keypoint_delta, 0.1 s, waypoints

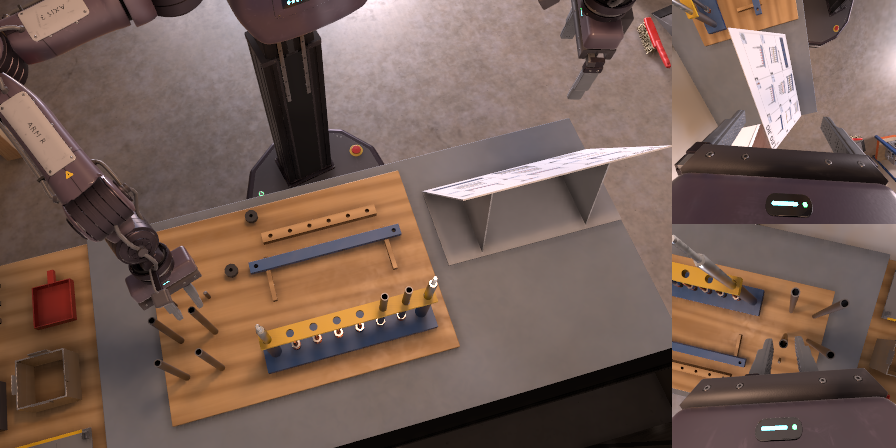R -304 992 256, 19 94 -29, -84 0 -54, 30. L 355 741 588, 0 100 0, 6 0 100, 110. Base. Camera 1216, -3 92 39, 100 3 0

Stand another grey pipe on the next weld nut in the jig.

R500520500494500496506500504 L500500500 B500500500
